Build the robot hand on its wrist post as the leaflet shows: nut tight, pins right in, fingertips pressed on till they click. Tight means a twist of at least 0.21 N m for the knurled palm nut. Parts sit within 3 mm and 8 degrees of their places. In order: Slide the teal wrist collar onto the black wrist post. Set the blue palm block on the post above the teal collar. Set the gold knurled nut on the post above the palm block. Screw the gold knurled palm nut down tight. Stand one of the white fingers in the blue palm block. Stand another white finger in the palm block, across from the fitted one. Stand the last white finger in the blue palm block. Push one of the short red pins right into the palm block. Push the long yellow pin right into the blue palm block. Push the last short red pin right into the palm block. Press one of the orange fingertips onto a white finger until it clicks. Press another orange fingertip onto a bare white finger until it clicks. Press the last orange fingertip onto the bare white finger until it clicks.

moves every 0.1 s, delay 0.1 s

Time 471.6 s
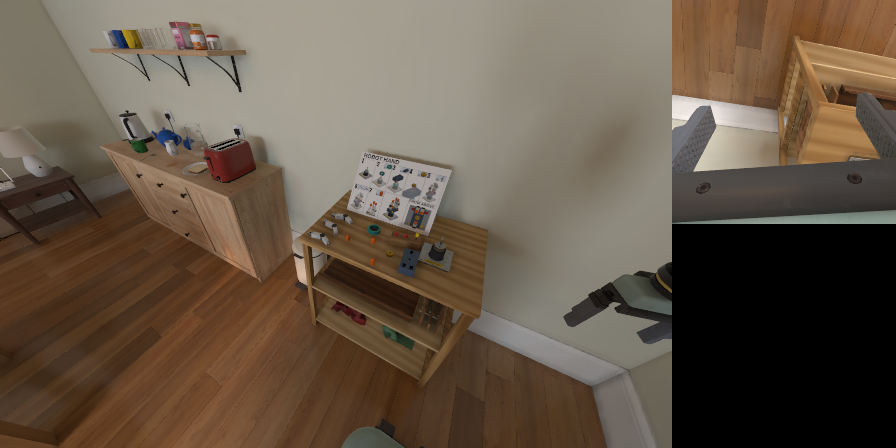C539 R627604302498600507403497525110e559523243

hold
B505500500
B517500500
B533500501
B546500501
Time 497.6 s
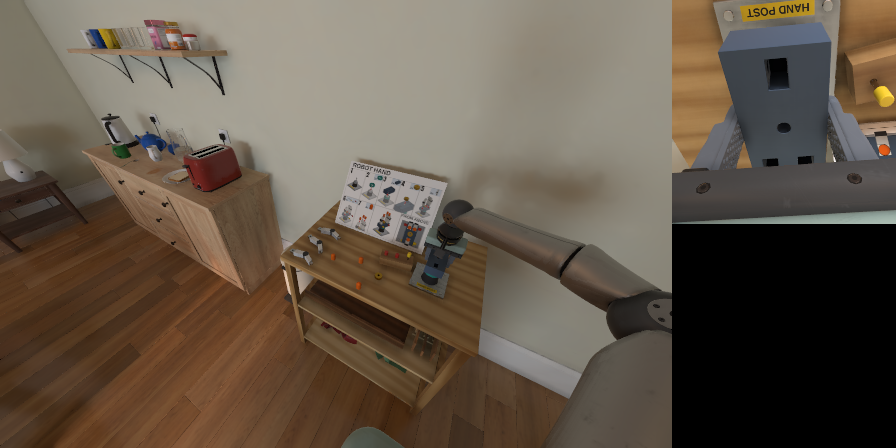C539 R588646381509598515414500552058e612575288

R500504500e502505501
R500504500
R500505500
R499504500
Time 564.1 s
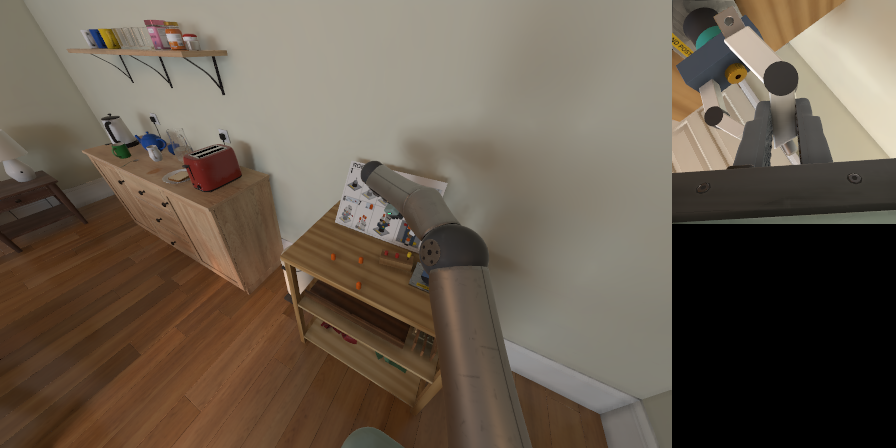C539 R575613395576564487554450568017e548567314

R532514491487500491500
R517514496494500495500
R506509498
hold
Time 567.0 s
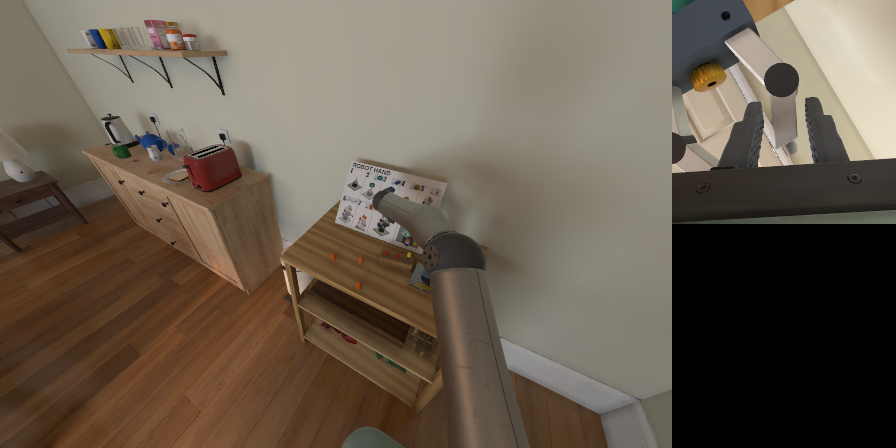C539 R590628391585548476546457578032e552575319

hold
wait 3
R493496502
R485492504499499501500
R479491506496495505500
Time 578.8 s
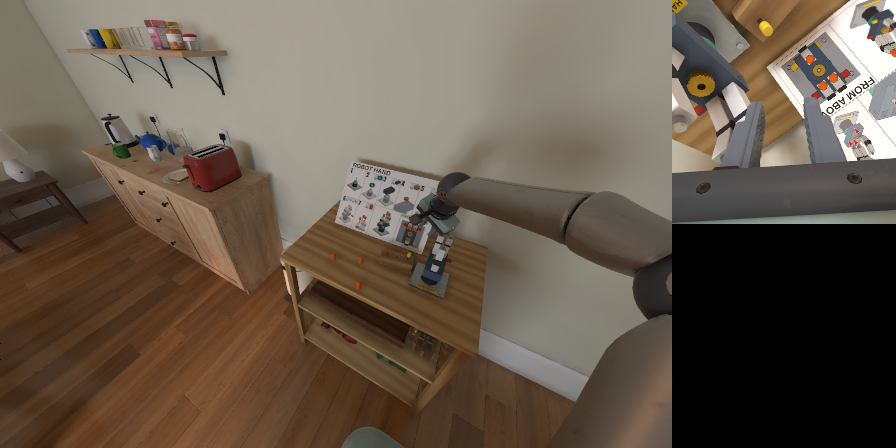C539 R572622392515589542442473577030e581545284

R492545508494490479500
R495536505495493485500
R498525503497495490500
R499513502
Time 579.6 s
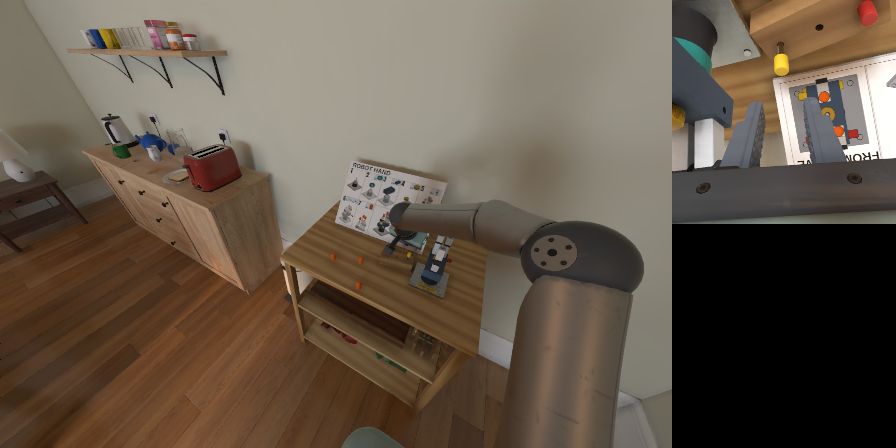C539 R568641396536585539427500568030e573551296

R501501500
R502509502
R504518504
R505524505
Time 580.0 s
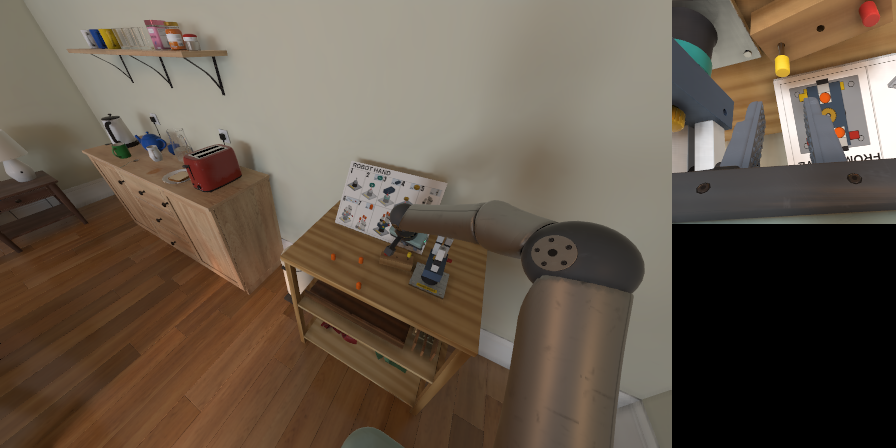C539 R569644397536585539427500568030e573553298

R505525505e506514511
R504522504
R503517504
R501509502
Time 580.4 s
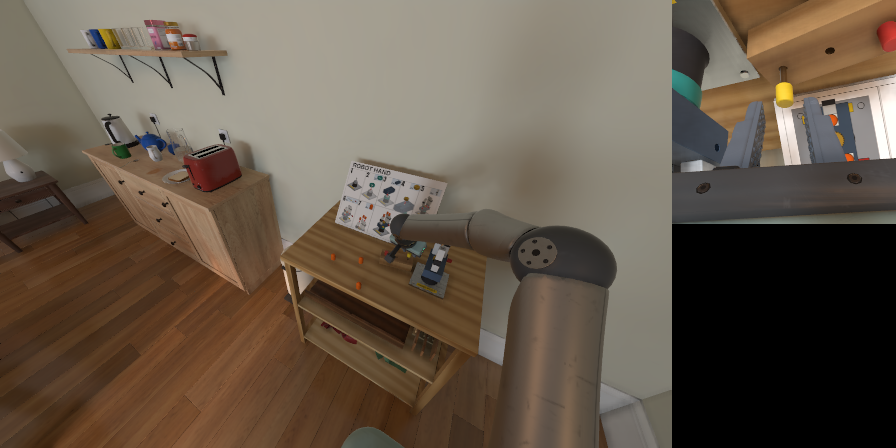C539 R571653398536585539427500568030e575557302

hold
R500500500
R500500500500500500470
hold
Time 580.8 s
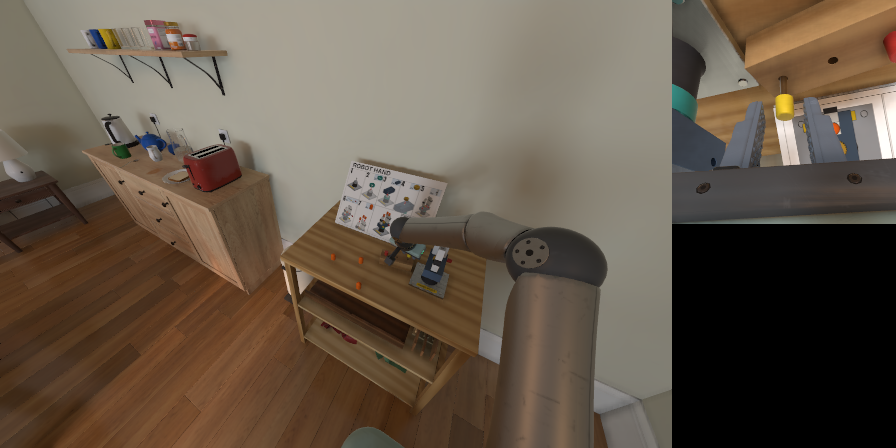C539 R571655399536585539427500568027e575559303

hold
hold
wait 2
R500491500
R500481500
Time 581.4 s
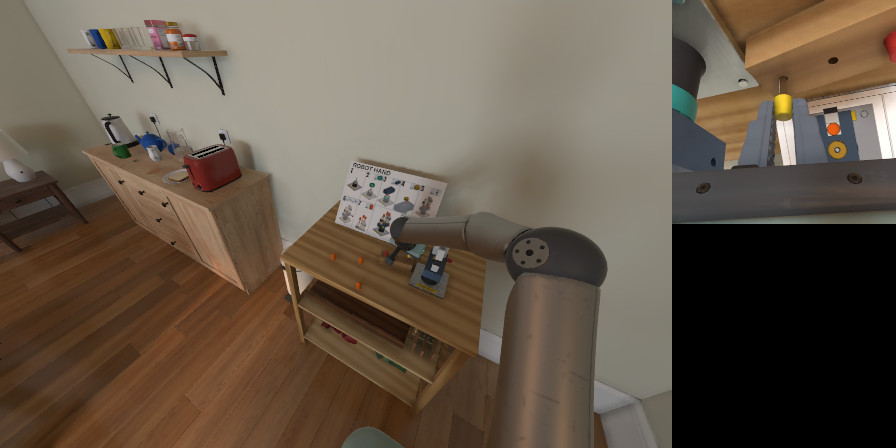C539 R571655399536585539427500568013e575558302

R500476500
R501475499500501501500
R502469498501503504500
R502462496501505508500
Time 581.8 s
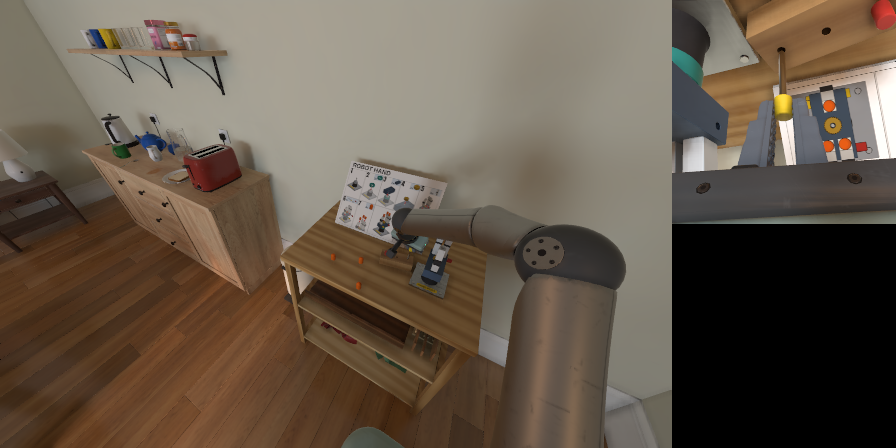C539 R571646399536585539427500568013e575554299

R504453494502509514500
R506445492503513520500e519485472
R510446488502515524500
R515451485501516525500
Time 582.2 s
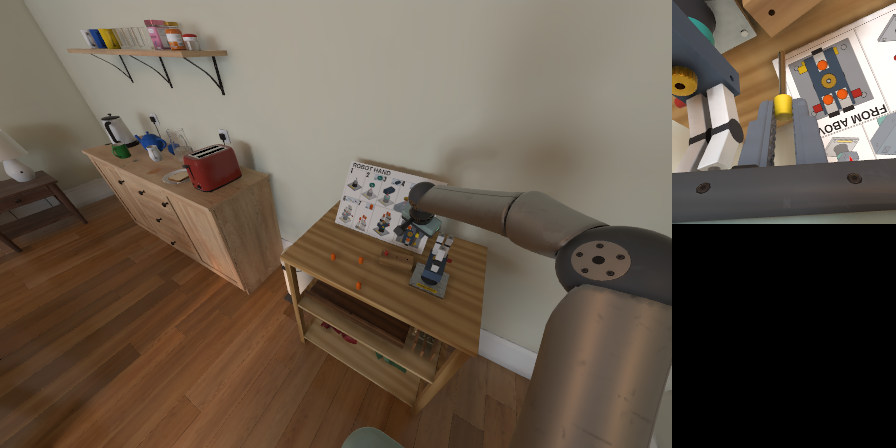C539 R573625396523590538439483577013e580547289

R522461482501516526500
R529471478501515526500
R535484475500515527500
R537494473499515527500
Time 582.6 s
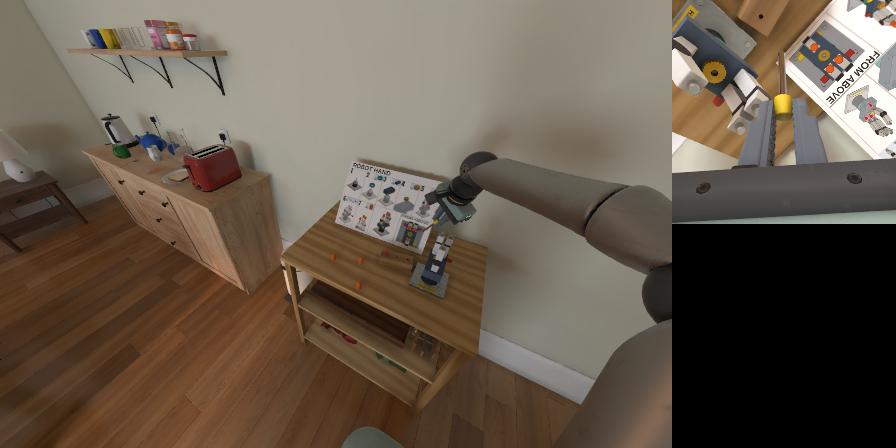C539 R582607388496593538470463588013e590544276

R538504472498514527500
R536512470498513528500
R532521470498512528500e543526469
R528529470497512527500e542531471
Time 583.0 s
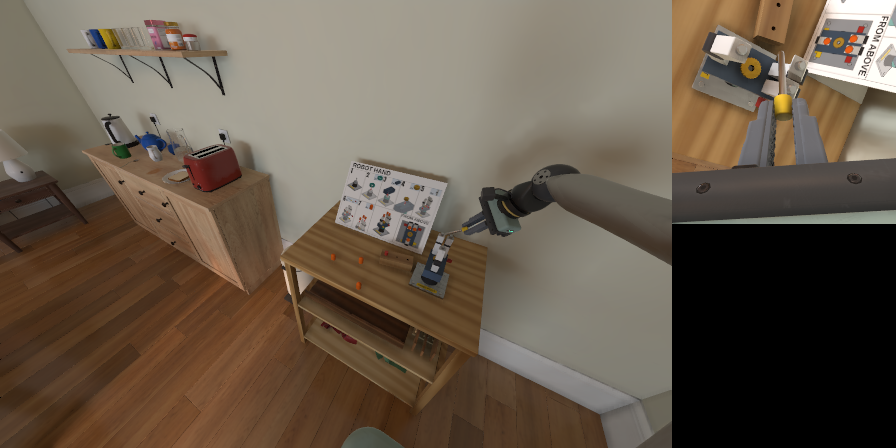C539 R600609373464584541511460591013e611552259

R521538473495511526500
R514544477494510525500
R505548483494509522500
R499549487494507519500
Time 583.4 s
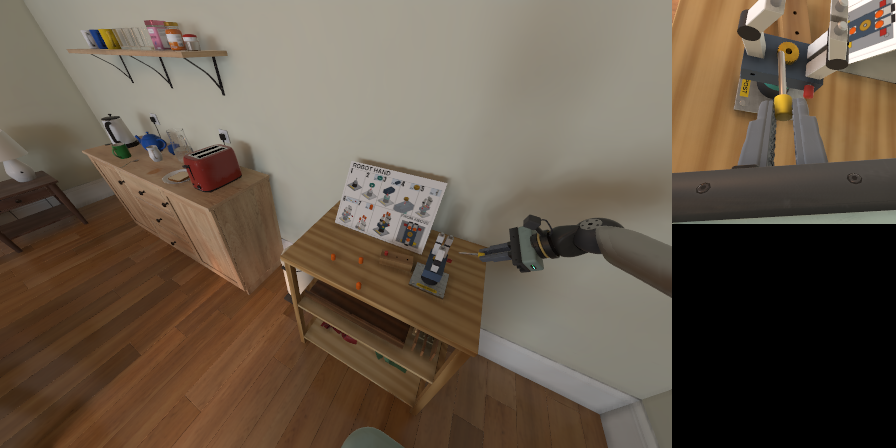C539 R608623363443570543536475590013e623564251

R495548490493506517500
R493544492493505516500
R490531497496503511500
R488517502498502505500
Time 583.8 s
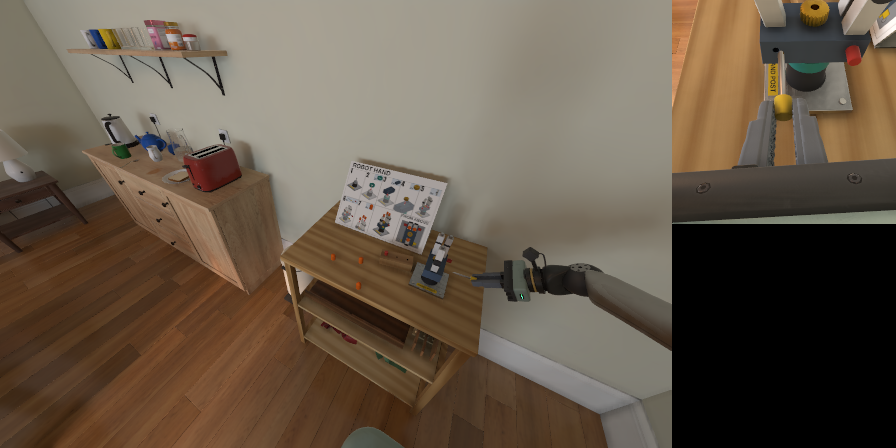C539 R606645358429556543549496587013e633580249

R492507503498501502500
R498502501
hold
hold
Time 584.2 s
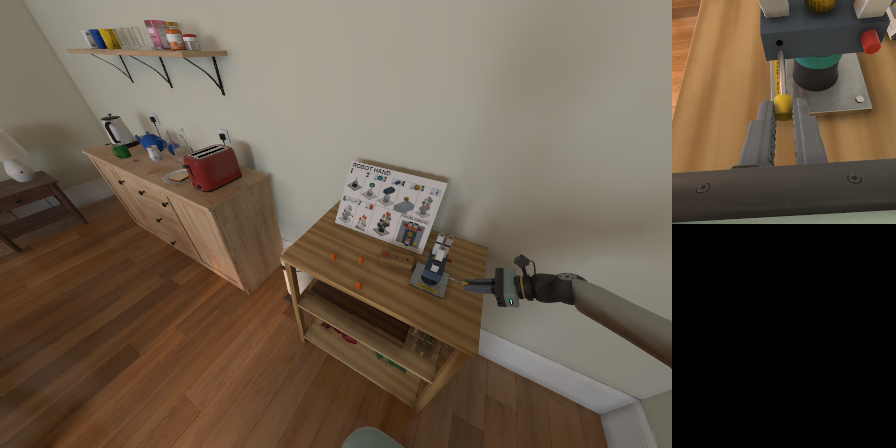C539 R603649359427553543551501586013e634584251

hold
R498499501
R496499503
R495499503
R495500503501500500500
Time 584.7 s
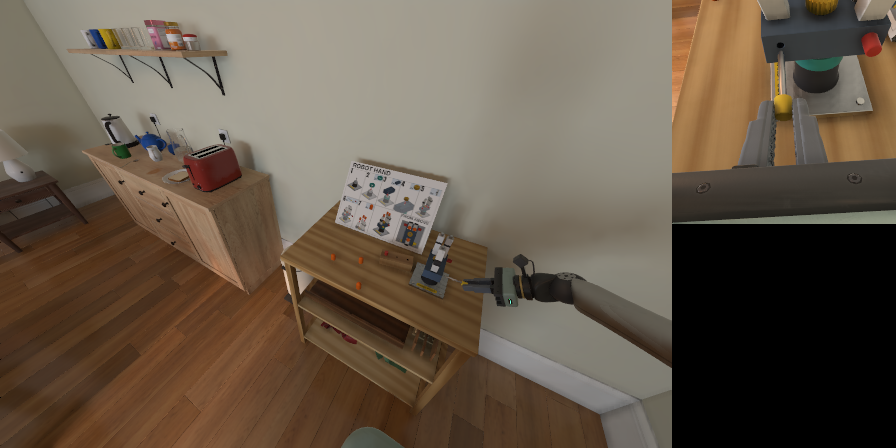C539 R602649360427553543551501586013e634584251

R495500503
R496500503
R496500503
R495499503
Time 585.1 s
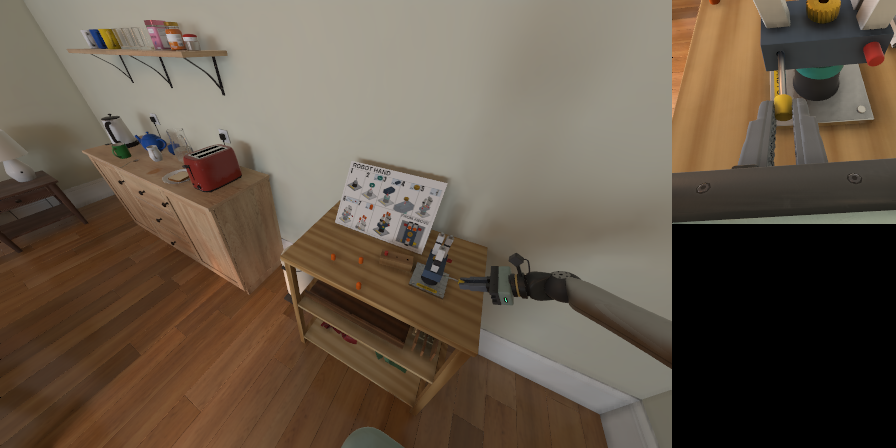C539 R600649361427553543551500586013e633584252

R494499504
R495500503
R495500503500500500500
R495500503
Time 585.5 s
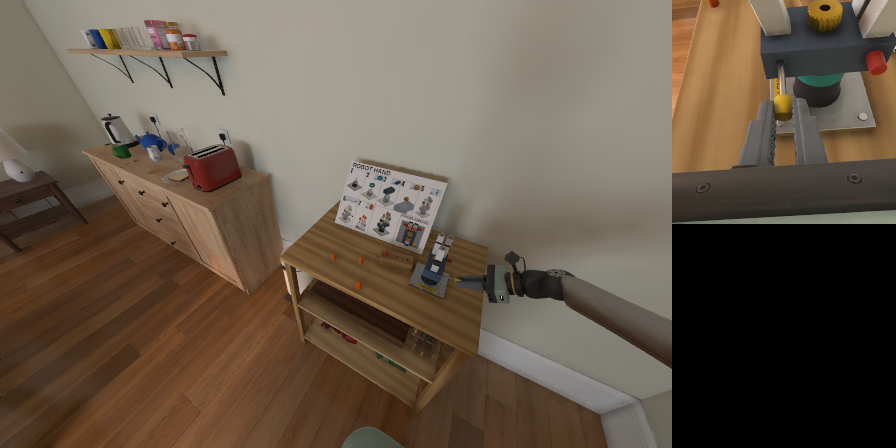C539 R598649362427553543551500586013e633584253

R495500503
R495500502
R496500502
R496500503
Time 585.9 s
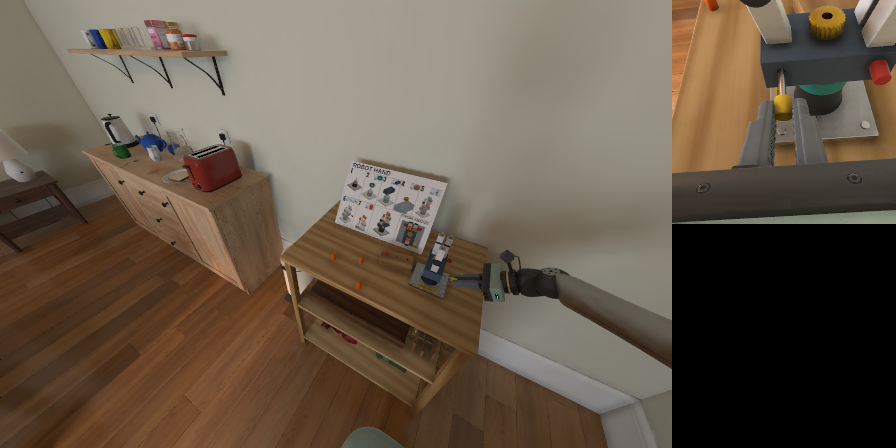C539 R595649363427553543551500586013e633583254

R495500503
R495500503
R495500503
R495500503
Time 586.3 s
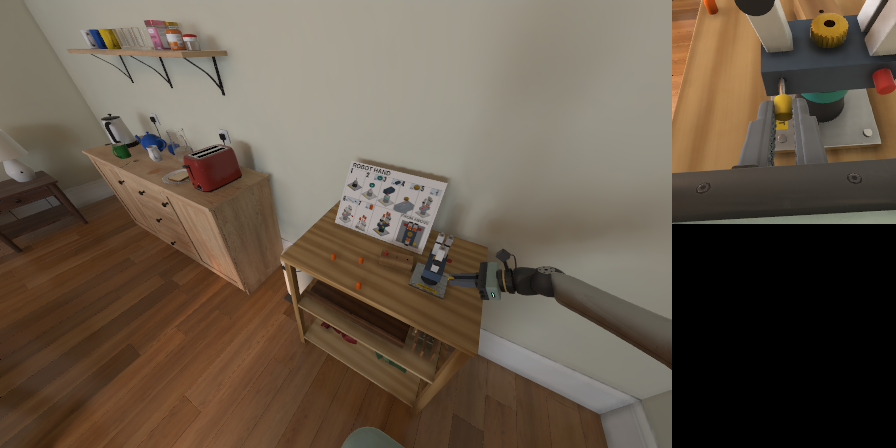C539 R593649365427553543551500586013e632583256

R495500503
R495500503
R496500502
R496500502
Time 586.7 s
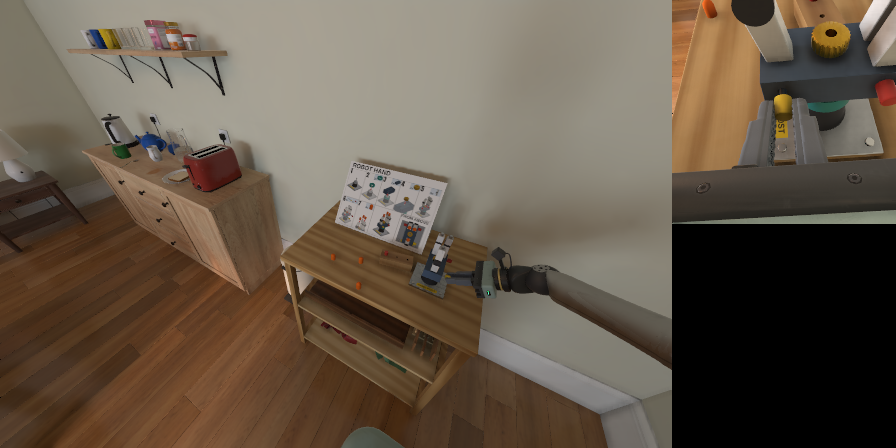C539 R591649366427553543551500586013e632583257

R495500503
R495500503
hold
hold
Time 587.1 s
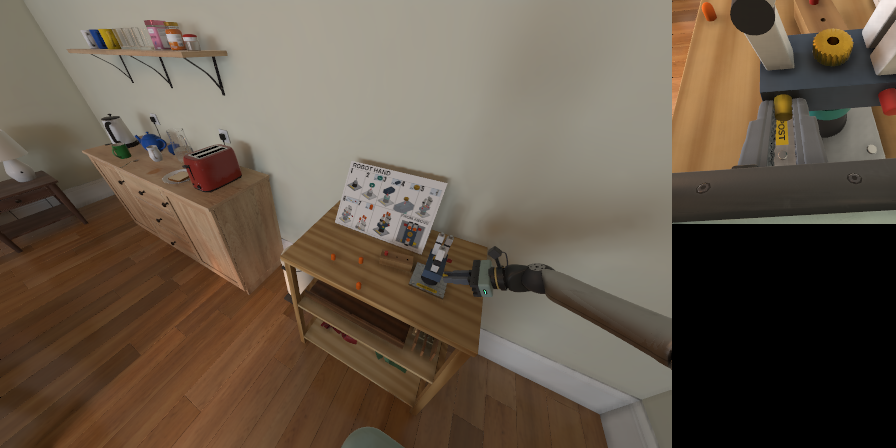C539 R589649367427553543551500586013e631583258

R499500500500500500513
R500500500
R501500500
hold
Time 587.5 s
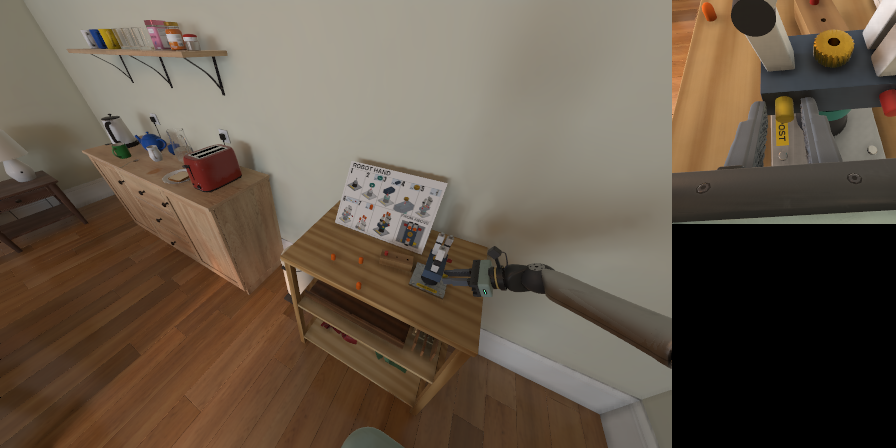C539 R589649367427553543551500586026e632583258

hold
hold
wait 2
R507497496
R514493491
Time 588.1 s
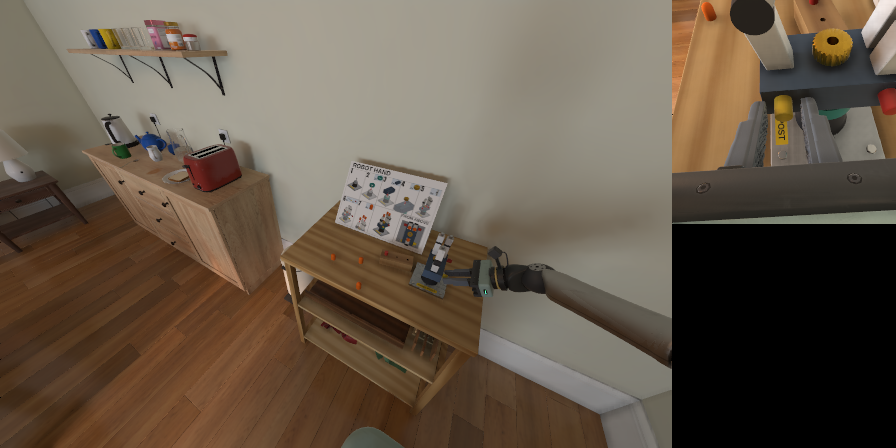C539 R590649367427553543551500586026e632583258

R515486486499501499500
R509479483497502497500
R498469482495504495500
R487463483493506493500
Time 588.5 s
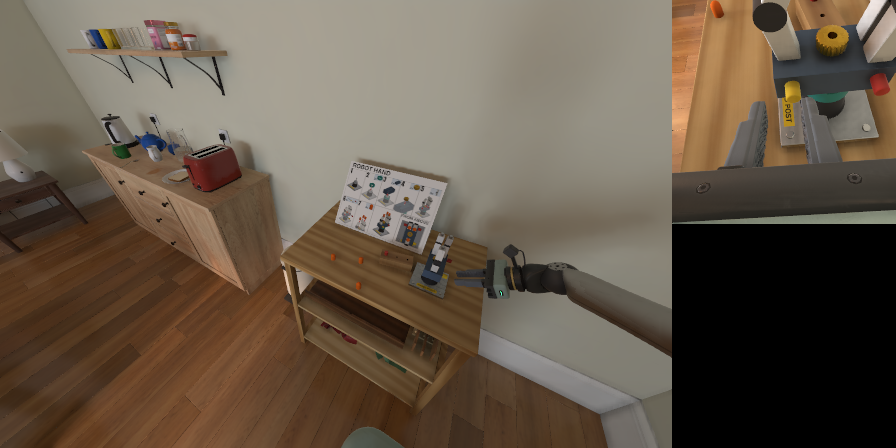C539 R595641360430557544553501585026e630577252

R477463487492508493500
R469467494492509493500
R463473503492509494500
R459479511493509494504
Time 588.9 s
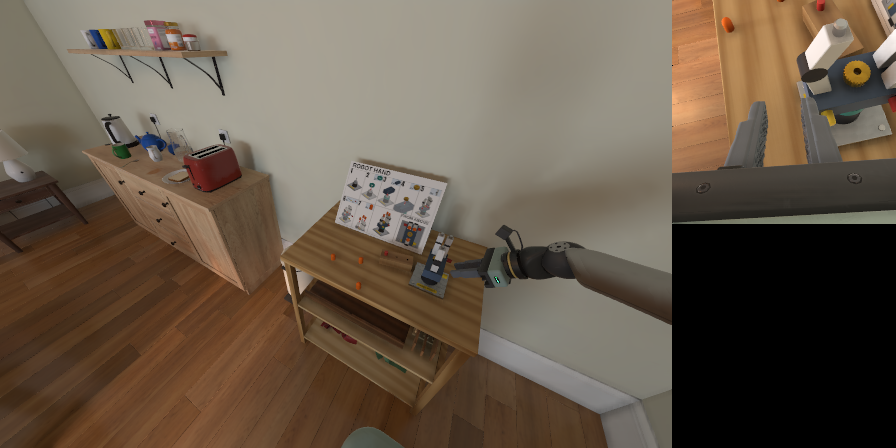C539 R583625356443569544564504577026e615553246

R460487520493510494500
R462494526494511494500
R466502533495511495500
R470508537495511495500
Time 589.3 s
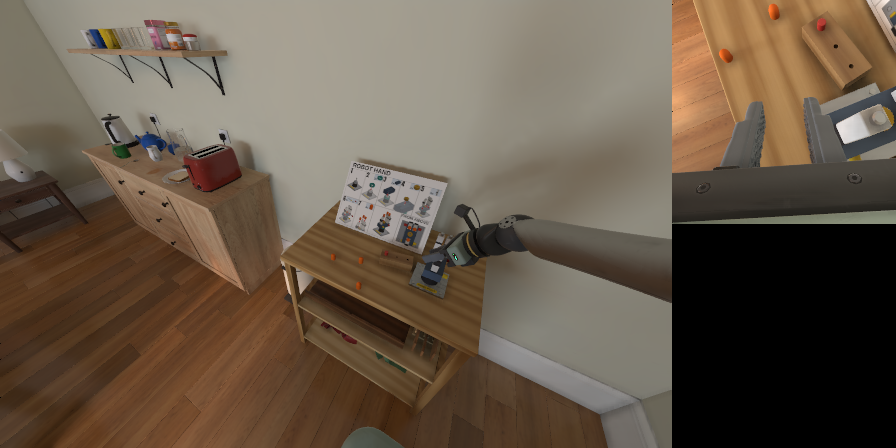C539 R566621366457578545576505565030e596539255

R475515540496512496500
R478520540497512496500
R485527539498512496500
R488531539499512496500
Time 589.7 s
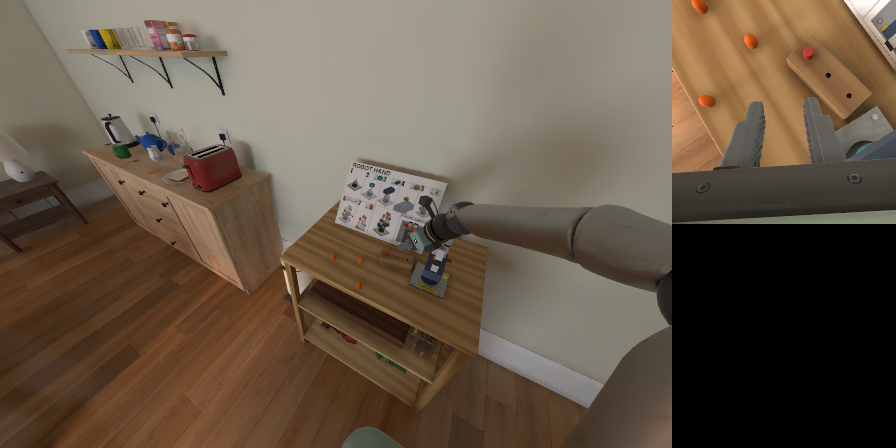C539 R554630386471584547588503548030e580540278

R492534537499512497500
R494534534500512498500
R497527526501510498500
R499519517500506498500
